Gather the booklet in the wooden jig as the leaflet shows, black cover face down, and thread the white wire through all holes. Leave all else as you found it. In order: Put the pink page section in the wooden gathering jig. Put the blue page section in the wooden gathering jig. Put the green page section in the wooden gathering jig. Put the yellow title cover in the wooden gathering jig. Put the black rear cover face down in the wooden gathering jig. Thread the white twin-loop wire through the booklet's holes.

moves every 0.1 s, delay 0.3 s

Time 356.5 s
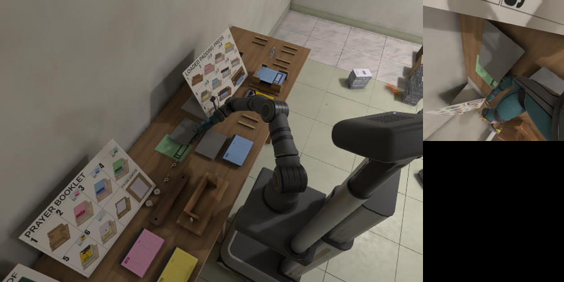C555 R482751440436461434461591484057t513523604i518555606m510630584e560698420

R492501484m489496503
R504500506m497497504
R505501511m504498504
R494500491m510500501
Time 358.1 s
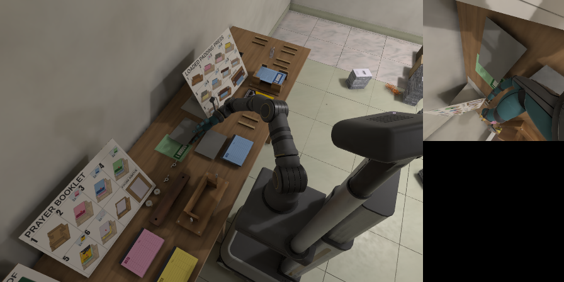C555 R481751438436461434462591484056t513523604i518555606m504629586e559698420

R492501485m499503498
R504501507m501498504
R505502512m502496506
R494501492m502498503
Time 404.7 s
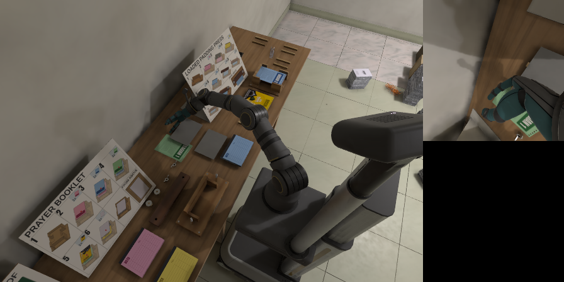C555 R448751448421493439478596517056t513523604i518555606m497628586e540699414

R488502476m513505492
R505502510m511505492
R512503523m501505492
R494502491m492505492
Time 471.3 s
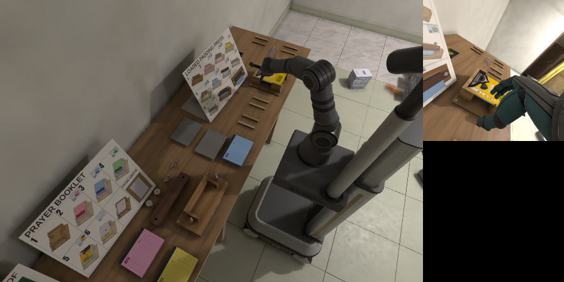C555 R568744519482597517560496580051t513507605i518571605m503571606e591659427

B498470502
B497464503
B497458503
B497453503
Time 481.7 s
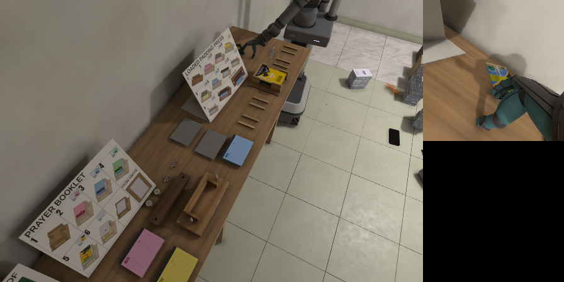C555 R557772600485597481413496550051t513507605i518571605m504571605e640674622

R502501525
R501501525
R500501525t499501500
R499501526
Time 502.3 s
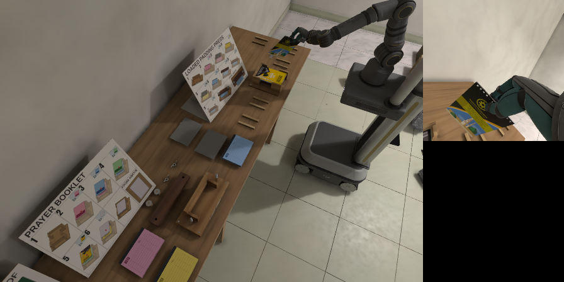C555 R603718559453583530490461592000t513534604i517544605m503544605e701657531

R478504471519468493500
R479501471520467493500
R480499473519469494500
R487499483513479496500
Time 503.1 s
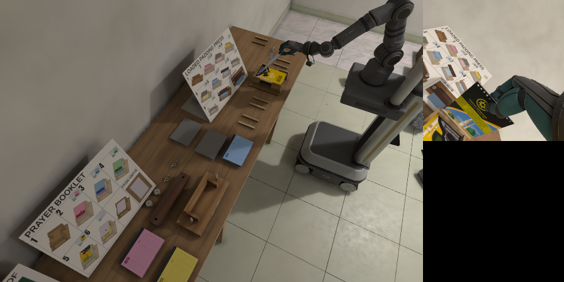C555 R589721538445578530430437534000t513534604i517544605m503544605e698658530

R500499502
hold
R499498503
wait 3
R500509501502499504500
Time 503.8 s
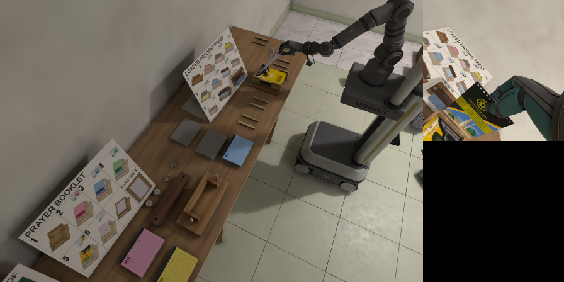C555 R588721538445578530430437533000t513534604i517544605m503544605e699658530

R499518501505498507500
R499525500506497510500
R499525500506497510500i500492497
R499522500504498508500
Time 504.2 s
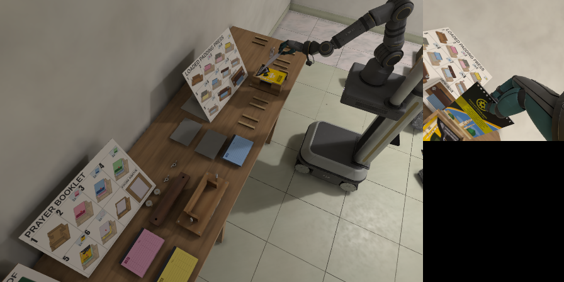C555 R588721539444577530431436533000t513534604i517544605m503544605e698658530

R498519501503499505500
R497515502
R497512503
R498507502
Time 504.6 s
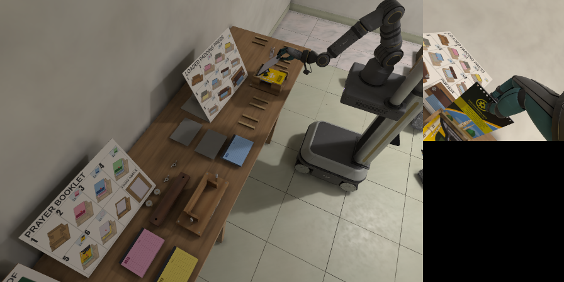C555 R587730539434567533438426526000t513534604i518544605m503544605e690662529

hold
R500500501
hold
hold
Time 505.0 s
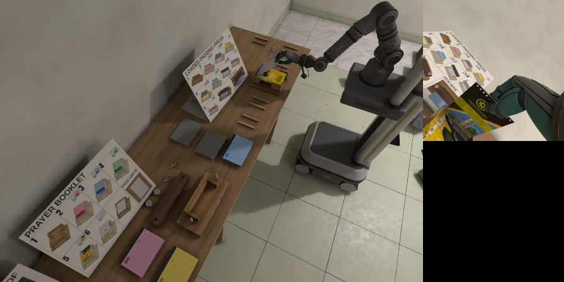C555 R586735539433565534439425525000t513534604i518544605m503544605e685665528

hold
R500500501
R500501500
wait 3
Rt501507498i499495498m500498499
Rt500502499i500498499m500499499
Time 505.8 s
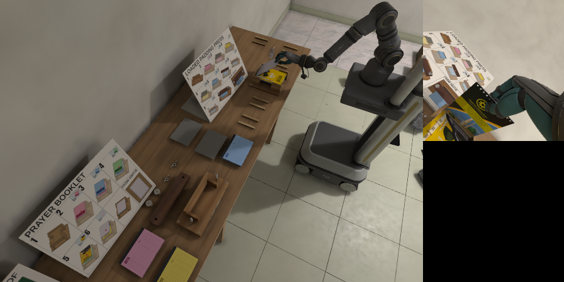C555 R586735539433565534439425525000t513534604i518544605m503544605e685665528

R500499501499500499500t500499500i500501500m500501500
R500499501498500498500t500499500i500501500m500501500
R501498501497501497500t500499500i500502500m500502500
R501498501496503495500t500498500i500502500m500503500
R502497501494504493500t500494500i500507500m500507500
R502497501492504491500t500491500i500509500m500509500
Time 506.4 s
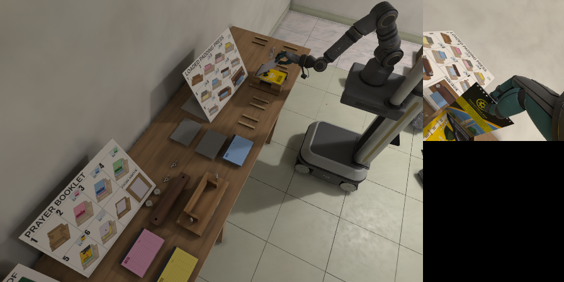C555 R587735539433567533438425525000t513532604i518545606m503545605e686664528

R505496499
R508499497497501497500i499504500
R512509494
R515520493
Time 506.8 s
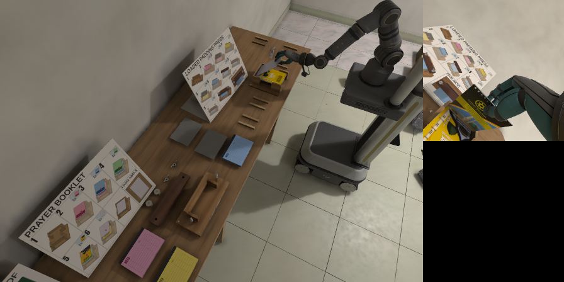C555 R587735539440574531434433533012t513527604i518551605m503551605e689663529

R516531492
R514537493
R511537495
R509533496
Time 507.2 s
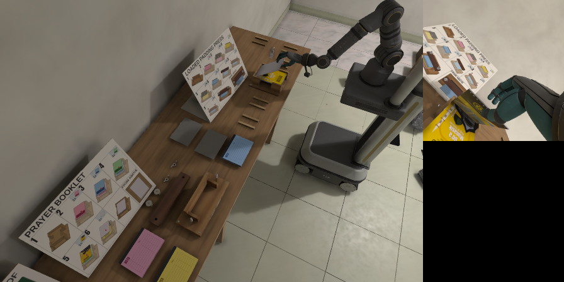C555 R591738537443576530432435535020t513523604i518555605m503555605e690662528

R507526498
R505520498
R505514498
R505509498
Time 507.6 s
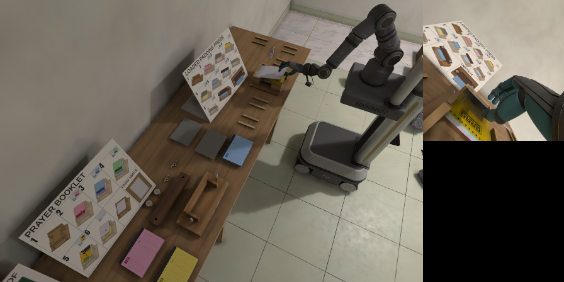C555 R596751534443576530432435535020t513522604i517555605m503555605e683667526

R507505497
R509501496t500497501
R512488495
R513472494t500498501
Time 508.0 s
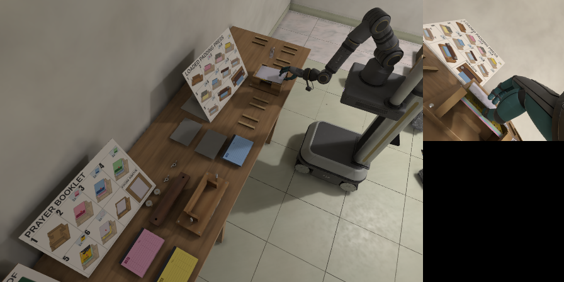C555 R598757533442576530432435535018t513525604i517555605m503555605e679670525

R511458495t500501500
R507455497
R503468500
R501485501
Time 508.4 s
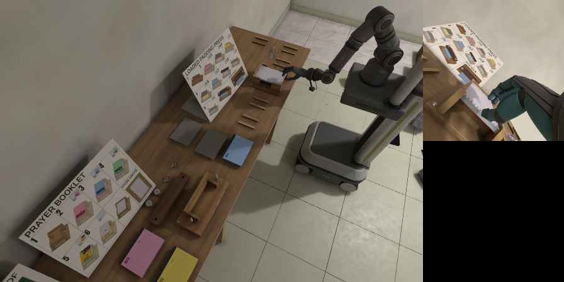C555 R602753531442576530432435535021t513522605i517555605m503555605e683666525

hold
hold
hold
R497501513505510492500t500498500i500502500m500503500
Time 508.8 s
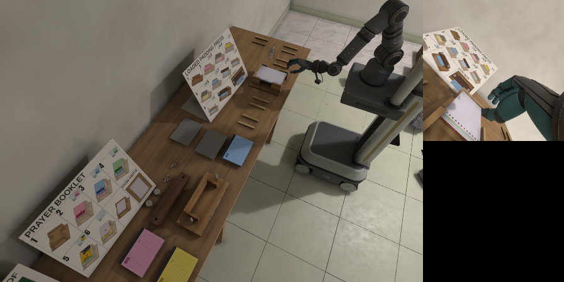C555 R604741530443576530432435535020t513523605i517555605m503555605e694660527

R494503526510520484500t500495500i500505500m500505500
R492504534510525477500
R492505536507524475500
R492504537503522473500
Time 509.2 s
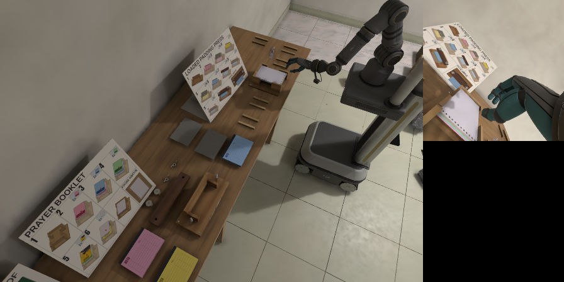C555 R603741533449578537431438537022t513522605i517556605m503557605e693660527

R492505538500519473500
R493504538496516473500
R493504539492512473500
R493504539488509475500
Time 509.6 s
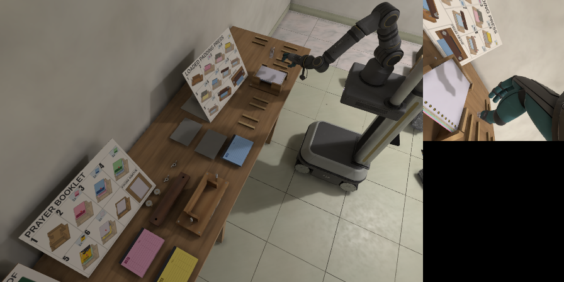C555 R601743547490584553428457554029t513519605i517560605m503560605e686664527

R493505540484506477500
R494505540481503480500
R495504541480500483500
R495504541479496487500
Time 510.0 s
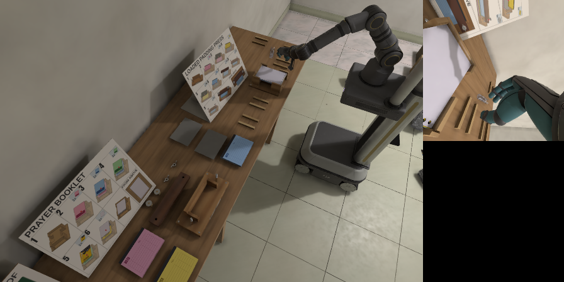C555 R599745561527586543428488569029t513519605i517560605m503560605e678670532

R496504541478494490500
R496504540478491495500
R497504540478489499500
R497504539479487503500
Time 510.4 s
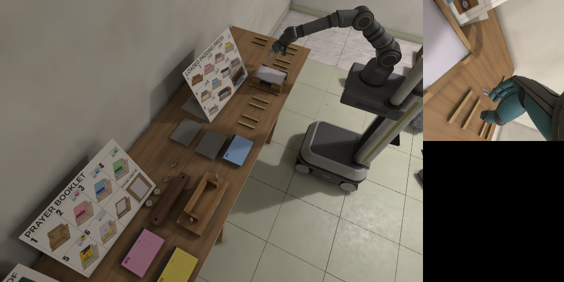C555 R598747575545587521429521567029t513519605i517560605m503560605e672677544

R498504540481486506500
R498502539484485511500
R499501539487483514500
R499503538490483518500
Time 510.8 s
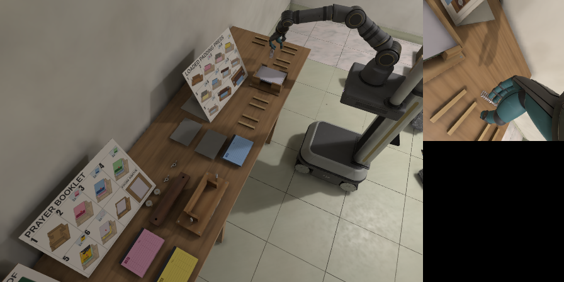C555 R596749589545589503421539547029t513519605i517560605m503560605e672684557

R499506536493484519500
R499505524496489514500
R500502511
R500500502
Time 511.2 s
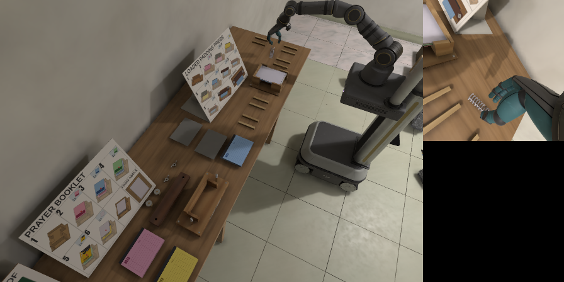C555 R595750601532595496409532526029t513519605i517560605m503560605e677688570

hold
hold
hold
hold
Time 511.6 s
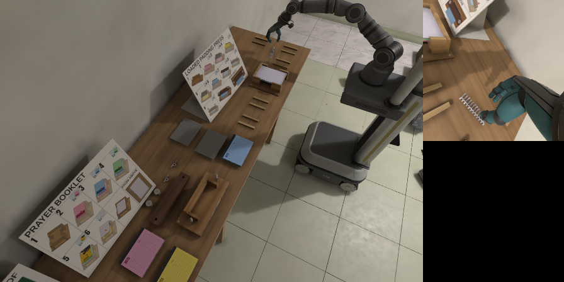C555 R594752607520598495404521516029t513519605i517560605m503560605e681690575

R501500499
hold
hold
R500499500
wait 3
R501500501 B500502500
R503500503 B501503499
R504499503 B502505499
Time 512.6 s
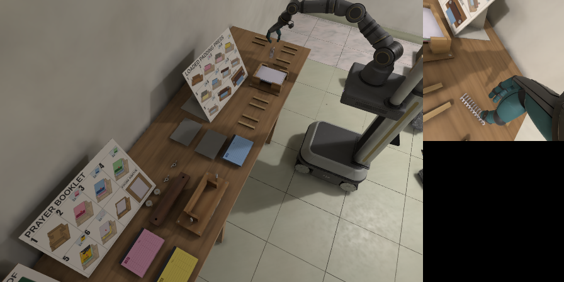C555 R594752607520598495404521516029t513519605i517560605m503560605e681690575

R505499505 B502506499
R506499506 B503508499
R507500507 B503510499
R508500508 B504511499
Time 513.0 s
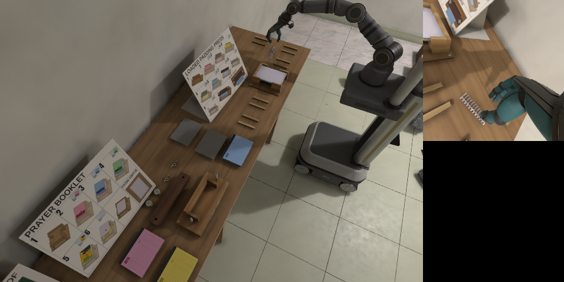C555 R595752607520598495404521516029t513519605i517560605m503560605e681689575

R509500508500499500500 B504512498
R511500510 B504513498
R511500510 B504514498
R512499510 B505515498
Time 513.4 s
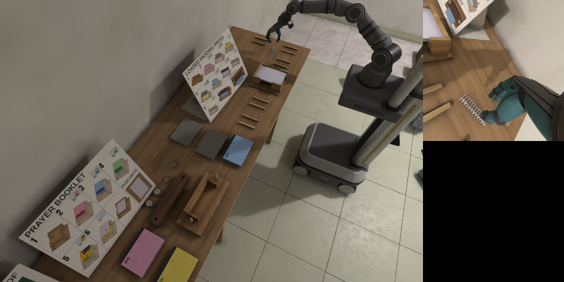C555 R594752607520598495404521516029t513519605i517560605m503560605e680689573

R512499511 B505515498
R512499511 B505516498
R512499511 B505516498
R512500511500499500500 B506516498
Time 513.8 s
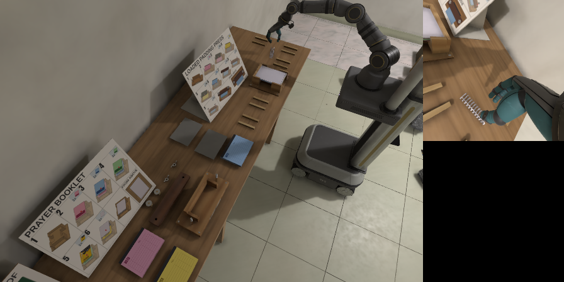C555 R595752607520598495404521516029t513519605i517560605m503560605e678688571

R512500511 B506516498
R512500512 B505516498
R512500511 B505515498
R512500511 B505514498
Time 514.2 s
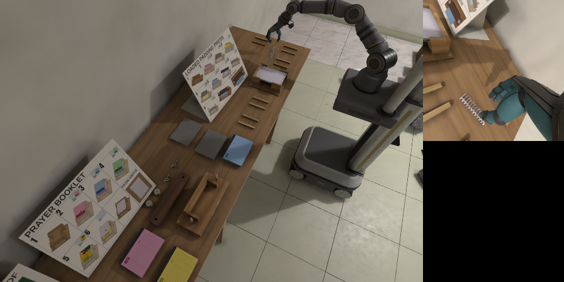C555 R594751607520598495403521516029t513519605i517560605m503560605e677687568

R511500510 B504514498
R510499509 B504513499
R510499508 B504512499
R508500509 B504511499
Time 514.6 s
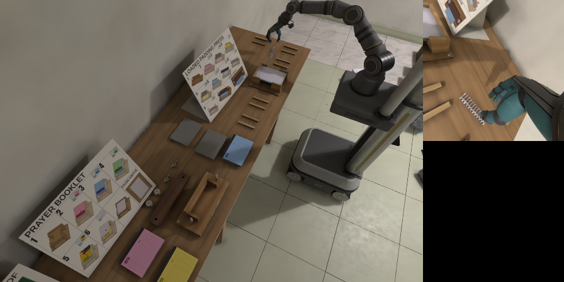C555 R594752607520598495404521516029t513519605i517560605m503560605e675687565

R507500507500499500500 B503509499
R506499505 B502508499
R506499505 B502506499
R504499503 B502505499
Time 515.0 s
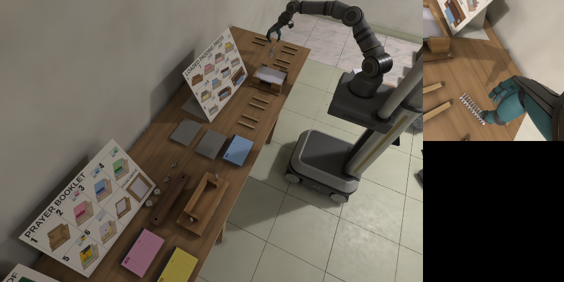C555 R594752607520598495404521517029t513519605i517560605m503560605e673687562

R502500503
hold
hold
hold
